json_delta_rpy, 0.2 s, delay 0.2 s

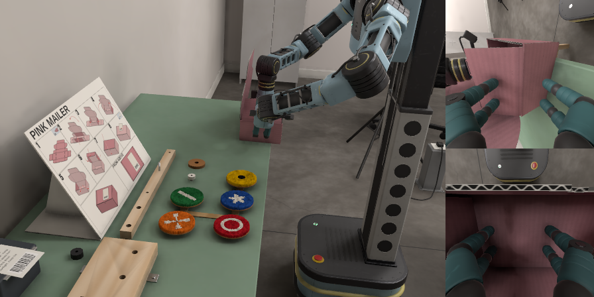R 405 16 777, 1 0 -100, 1 100 0, 78, tips 19 -47 131, 19 47 131, -19 47 131, -19 -48 131. L 407 171 847, 12 -84 -53, 1 54 -84, 65, tips 19 41 126, 19 -40 125, -19 -41 126, -19 41 126. Base. Camera 358 1616 1432, 11 -89 -44, -99 -14 3

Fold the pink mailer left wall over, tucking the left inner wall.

{"right": {"grip": 0.68}, "left": {"position": {"x": 0.5, "y": -2.2, "z": -12.2}, "rotation": {"roll": 9.6, "pitch": -0.4, "yaw": 0.1}, "grip": 0.61, "index": {"index_x": 0.0, "index_y": -0.9, "index_z": 0.7}}}
